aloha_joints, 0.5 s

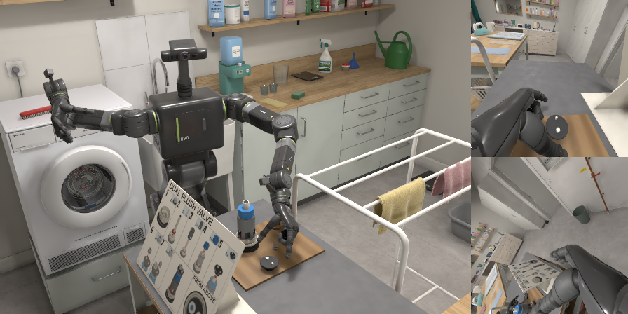R joints 94 133 -48 124 123 -60 94, 251 -448 415, 72 66 -22, 56 -74 -37, 96, tips 15 -12 123, 21 106 124, 4 106 125, -13 107 122, -28 104 102. L joints 90 15 -105 54 68 -27 94, 731 24 75, 23 -63 -75, -94 -34 0, 71, tips 15 12 123, 15 -105 124, 6 -43 77, -10 -40 66, -21 -39 59. Torso joints 295. Base. Camera 1668 -505 902, -83 36 -43, 41 91 -3
[1.579, 0.264, -1.835, 0.947, 1.180, -0.477, 1.634, 0.74, 0.015, 0.012, 0.123, 0.015, -0.105, 0.124, 0.006, -0.043, 0.077, -0.010, -0.040, 0.066, -0.021, -0.039, 0.059, 1.645, 2.325, -0.835, 2.162, 2.149, -1.043, 1.646, 1.00, 0.015, -0.012, 0.123, 0.021, 0.106, 0.124, 0.004, 0.106, 0.125, -0.013, 0.107, 0.122, -0.028, 0.104, 0.102, 0.295, 0.000, 0.000, 0.000]

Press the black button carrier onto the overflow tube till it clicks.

[1.526, 0.211, -1.829, 0.862, 1.172, -0.444, 1.617, 0.55, 0.015, 0.001, 0.124, 0.015, -0.094, 0.126, 0.006, -0.044, 0.074, -0.010, -0.041, 0.066, -0.021, -0.040, 0.059, 1.645, 2.325, -0.836, 2.161, 2.149, -1.044, 1.645, 1.00, 0.015, -0.012, 0.123, 0.021, 0.106, 0.124, 0.004, 0.106, 0.125, -0.013, 0.107, 0.122, -0.028, 0.104, 0.102, 0.295, 0.000, 0.000, 0.000]
